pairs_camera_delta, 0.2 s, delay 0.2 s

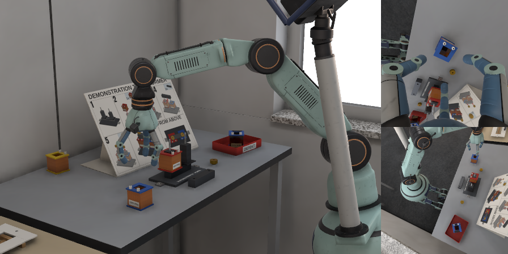R -142 88 1758, -3 96 29, -78 -21 59, 82, tips 0 -48 146, 43 25 146, -42 24 147. Base. Camera 717, -1 -96 -28

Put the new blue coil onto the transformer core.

position x=-7 y=+30 z=-3 rotation rx=-1.0 ry=-0.7 rz=-2.8 grip=-1 thumb thumb_x=+0 thumb_y=+0 thumb_z=+0 index index_x=-1 index_y=+0 index_z=+0 middle middle_x=+0 middle_y=+0 middle_z=+0 | base forward=+0 left=+0 turn_left=+0.0
